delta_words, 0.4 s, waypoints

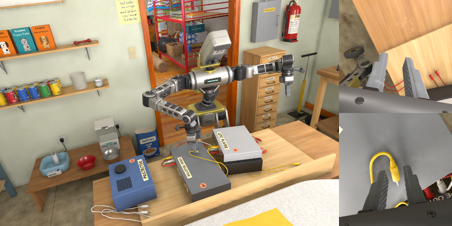R 66 790 1039, 10 99 -2, 23 -1 97, 25. L 676 624 1302, 8 99 -15, -28 -13 -95, 24. Base. Camera 897, -5 47 88, 99 10 0

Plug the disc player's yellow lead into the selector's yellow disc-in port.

R right 1 down 16 tipaway 0 L right 0 B500500500
